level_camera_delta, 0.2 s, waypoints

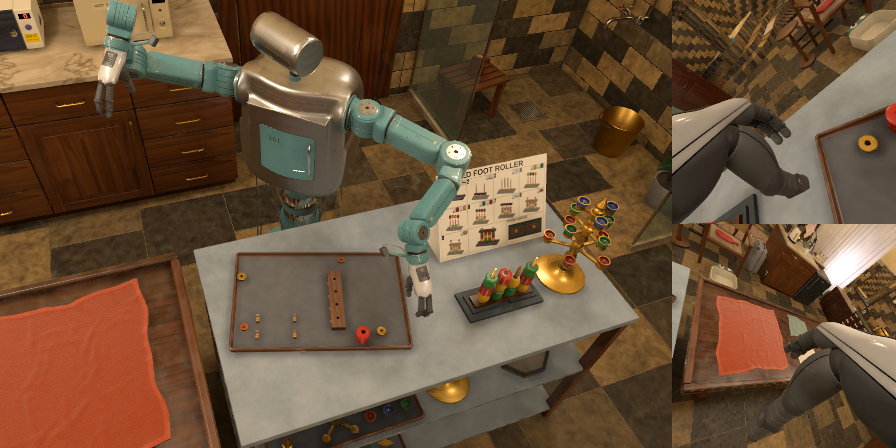R -526 966 1266, 0 100 0, -35 0 -94, 96, tips 15 -12 123, 21 106 124, 4 106 125. L 321 1349 902, 0 100 -1, -40 0 92, 56, tips 15 -11 124, 24 -82 125, 7 -83 125. Base. Camera 2281, 5 75 66, 100 -7 0

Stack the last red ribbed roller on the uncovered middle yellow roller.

R500500500 L442517478499500501500t500500500i500499500m500500500 B500500500
